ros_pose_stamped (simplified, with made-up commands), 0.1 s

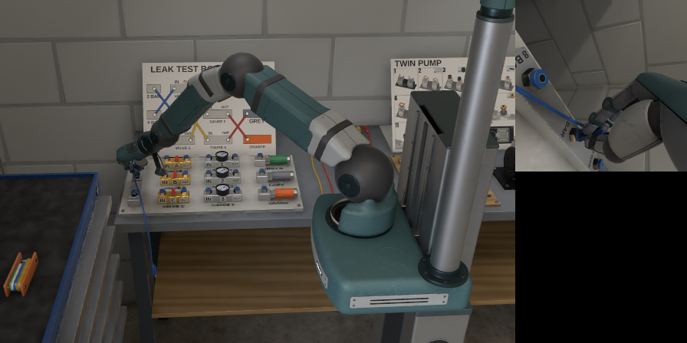R 587 -530 873, -5 -57 -82, 99 -14 4, 0, tips 14 36 123, 25 46 124, 8 57 126. Base. Camera 335 1037 1797, -5 -85 -52, -100 6 0
pose: {position: {x: 0.5873, y: -0.5303, z: 0.8730}, orientation: {x: 0.726, y: 0.620, z: -0.212, w: 0.211}}
gripper: {position: 0.0004}
thumb: {thumb_x: 0.0142, thumb_y: 0.0362, thumb_z: 0.1235}
index: {index_x: 0.0252, index_y: 0.0463, index_z: 0.1240}
middle: {middle_x: 0.0077, middle_y: 0.0570, middle_z: 0.1263}
base: {forward: 0.0000, left: 0.0000, turn_left: 0.000}

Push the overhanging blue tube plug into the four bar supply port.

pose: {position: {x: 0.5849, y: -0.5301, z: 0.8597}, orientation: {x: 0.726, y: 0.621, z: -0.212, w: 0.205}}
gripper: {position: 0.0000}
thumb: {thumb_x: 0.0182, thumb_y: 0.0639, thumb_z: 0.1116}
index: {index_x: 0.0205, index_y: 0.0377, index_z: 0.1198}
middle: {middle_x: 0.0051, middle_y: 0.0403, middle_z: 0.1179}
